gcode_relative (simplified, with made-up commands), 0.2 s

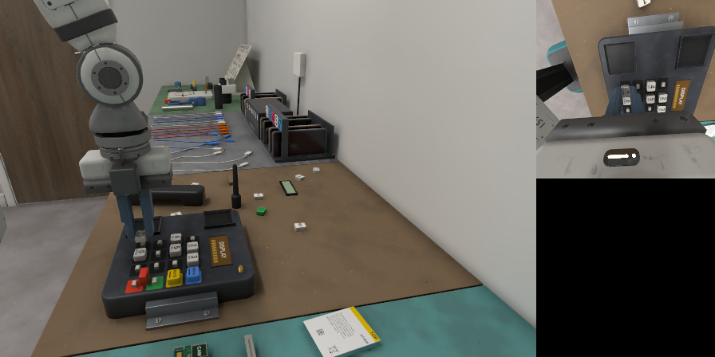R 383 -29 67, 0 1 -100, 97 -23 0, 15. Base. Camera 370 -506 339, 39 83 -40, 90 -43 0

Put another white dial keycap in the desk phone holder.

G91 G1 X-0.2 Y0.2 Z-2.2 A0.0 B0.0 C0.0 S10.4
